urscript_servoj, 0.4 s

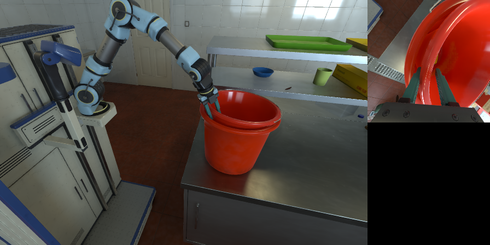R joints 71 31 -26 99 41 40 24, 187 -744 1125, 23 -33 -92, 54 -74 40, 35. Torso joints 784. Camera -553 -766 1570, 81 19 -56, 23 -97 1
servoj([1.2313, 0.5371, -0.4545, 1.7256, 0.7194, 0.7067, 0.4117])
rq_move(144)
set_torso([0.784])

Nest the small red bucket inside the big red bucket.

servoj([1.2235, 0.4700, -0.4769, 1.7365, 0.6775, 0.7495, 0.4365])
rq_move(147)
